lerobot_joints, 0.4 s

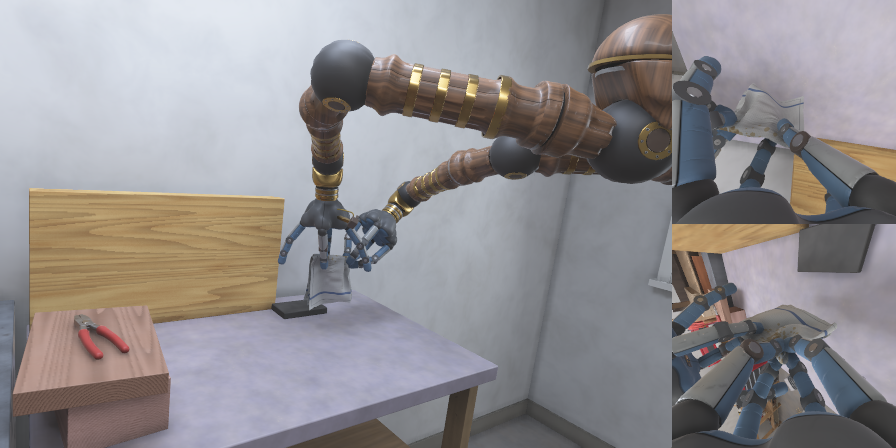R joints -55 88 111 72 -51 -90 109, 745 245 1082, -5 73 -68, -71 -50 -49, 1, tips 0 -9 180, 10 -1 180, -2 11 179, -14 4 179. L joints 54 99 -110 94 101 -61 -5, 737 337 1081, 8 -14 -99, -75 64 -15, 0, tips 0 0 179, 116 0 177, -1 -19 181, -115 0 177. Torso joints 469. Camera -236 1004 1385, 80 -57 -16, -56 -82 11
{"right_j1.pos": -54.9, "right_j2.pos": 88.4, "right_j3.pos": 111.1, "right_j4.pos": 71.6, "right_j5.pos": -51.4, "right_j6.pos": -89.7, "right_j7.pos": 109.2, "right_grip.pos": 1, "right_thumb_x.pos": 0.0, "right_thumb_y.pos": -9.3, "right_thumb_z.pos": 180.0, "right_index_x.pos": 9.9, "right_index_y.pos": -1.1, "right_index_z.pos": 179.7, "right_middle_x.pos": -2.2, "right_middle_y.pos": 11.4, "right_middle_z.pos": 179.5, "right_ring_x.pos": -13.5, "right_ring_y.pos": 3.8, "right_ring_z.pos": 179.2, "left_j1.pos": 53.9, "left_j2.pos": 99.1, "left_j3.pos": -110.0, "left_j4.pos": 94.5, "left_j5.pos": 101.5, "left_j6.pos": -60.8, "left_j7.pos": -4.5, "left_grip.pos": 0, "left_thumb_x.pos": 0.0, "left_thumb_y.pos": -0.5, "left_thumb_z.pos": 178.8, "left_index_x.pos": 116.0, "left_index_y.pos": 0.0, "left_index_z.pos": 176.6, "left_middle_x.pos": -1.1, "left_middle_y.pos": -18.5, "left_middle_z.pos": 181.1, "left_ring_x.pos": -115.2, "left_ring_y.pos": 0.0, "left_ring_z.pos": 177.0, "t1.pos": 468.9}

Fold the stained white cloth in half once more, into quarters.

{"right_j1.pos": -54.9, "right_j2.pos": 88.0, "right_j3.pos": 111.3, "right_j4.pos": 71.6, "right_j5.pos": -51.1, "right_j6.pos": -89.6, "right_j7.pos": 109.0, "right_grip.pos": 0, "right_thumb_x.pos": 0.0, "right_thumb_y.pos": 23.3, "right_thumb_z.pos": 155.9, "right_index_x.pos": -33.9, "right_index_y.pos": 0.2, "right_index_z.pos": 142.9, "right_middle_x.pos": -0.3, "right_middle_y.pos": -31.4, "right_middle_z.pos": 142.8, "right_ring_x.pos": 29.8, "right_ring_y.pos": -0.4, "right_ring_z.pos": 143.5, "left_j1.pos": 53.9, "left_j2.pos": 98.8, "left_j3.pos": -110.2, "left_j4.pos": 94.5, "left_j5.pos": 101.1, "left_j6.pos": -60.6, "left_j7.pos": -4.5, "left_grip.pos": 0, "left_thumb_x.pos": 0.0, "left_thumb_y.pos": -31.7, "left_thumb_z.pos": 157.0, "left_index_x.pos": 115.7, "left_index_y.pos": 0.0, "left_index_z.pos": 176.7, "left_middle_x.pos": -0.2, "left_middle_y.pos": 28.4, "left_middle_z.pos": 143.1, "left_ring_x.pos": -115.8, "left_ring_y.pos": 0.0, "left_ring_z.pos": 177.2, "t1.pos": 468.6}
